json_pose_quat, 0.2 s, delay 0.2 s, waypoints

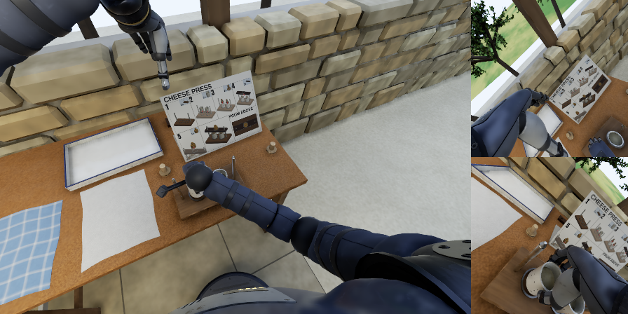R 491 71 113, -1 -1 -100, 97 26 -1, 52, tips 15 14 124, 22 81 125, 4 81 125, -13 74 122, -27 77 109. L 568 63 513, 0 0 -100, -100 0 0, 96, tips 15 12 123, 21 -106 124, 4 -106 125, -13 -107 122, -28 -104 102. Base. Camera 124 -13 754, 58 -11 -81, -19 -98 0
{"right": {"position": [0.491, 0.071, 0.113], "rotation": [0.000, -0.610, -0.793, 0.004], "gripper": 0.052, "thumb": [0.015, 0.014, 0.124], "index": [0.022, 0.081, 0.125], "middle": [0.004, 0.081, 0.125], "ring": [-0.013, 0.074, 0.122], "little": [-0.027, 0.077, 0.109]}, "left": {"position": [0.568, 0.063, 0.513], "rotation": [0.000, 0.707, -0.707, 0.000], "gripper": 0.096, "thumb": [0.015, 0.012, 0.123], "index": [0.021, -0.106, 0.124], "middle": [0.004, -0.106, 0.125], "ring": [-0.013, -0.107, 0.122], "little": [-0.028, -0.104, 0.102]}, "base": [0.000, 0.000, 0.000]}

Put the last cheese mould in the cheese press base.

{"right": {"position": [0.492, 0.070, 0.112], "rotation": [-0.001, -0.609, -0.793, -0.001], "gripper": 0.038, "thumb": [0.016, 0.035, 0.120], "index": [0.021, 0.069, 0.124], "middle": [0.004, 0.073, 0.124], "ring": [-0.013, 0.075, 0.122]}, "left": {"position": [0.566, 0.063, 0.513]}}
